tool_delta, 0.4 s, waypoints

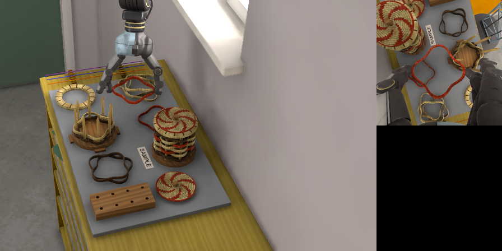R -93 1142 1503, 1 93 -37, -100 0 -3, 126, tips 0 -77 176, 30 101 174, 0 72 178, -30 96 176. Base. Camera 1315, 4 65 76, 100 -7 0

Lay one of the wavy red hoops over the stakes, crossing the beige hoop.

R533579509487501531485t500511502i500495502m500483502r500499500 B500500500
